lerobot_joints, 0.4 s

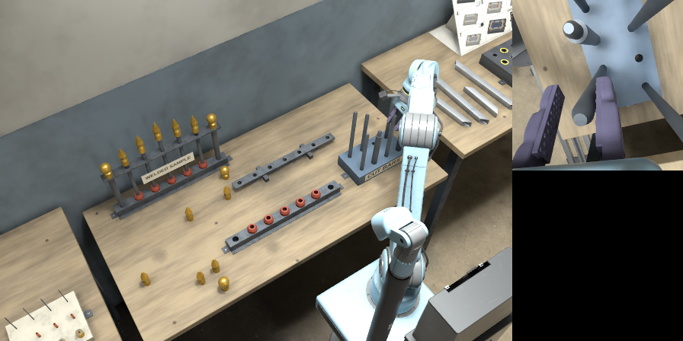R joints 37 30 -10 79 -9 110 9, 473 -292 232, 5 47 -88, 99 -10 1, 30. Torso joints 370. Base. Camera -380 672 1562, 55 -28 -79, -52 -85 -6
{"j1.pos": 37.0, "j2.pos": 30.4, "j3.pos": -10.2, "j4.pos": 79.4, "j5.pos": -9.1, "j6.pos": 109.6, "j7.pos": 9.0, "grip.pos": 42, "t1.pos": 370.4, "forward.pos": 0.0, "left.pos": 0.0, "turn_left.pos": 0.0}

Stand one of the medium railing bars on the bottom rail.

{"j1.pos": 37.0, "j2.pos": 30.3, "j3.pos": -10.3, "j4.pos": 79.6, "j5.pos": -9.1, "j6.pos": 109.5, "j7.pos": 9.0, "grip.pos": 0, "t1.pos": 370.4, "forward.pos": 0.0, "left.pos": -0.1, "turn_left.pos": 0.0}
